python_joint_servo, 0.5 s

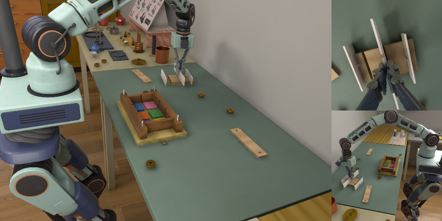R joints -15 59 23 64 -23 60 -41, 599 286 56, 0 0 -100, 98 -19 0, 3. Torso joints 372. Base. Camera 39 -813 564, 36 78 -51, 92 -38 6
arm.servo_j([-0.259, 1.037, 0.401, 1.124, -0.397, 1.056, -0.707])
arm.gripper.move(0.003)
torso.move(0.372)
base.move(0.000, 0.000, 0.000)

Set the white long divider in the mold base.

arm.servo_j([-0.071, 0.678, 0.459, 1.588, -0.348, 0.962, -0.795])
arm.gripper.move(0.000)
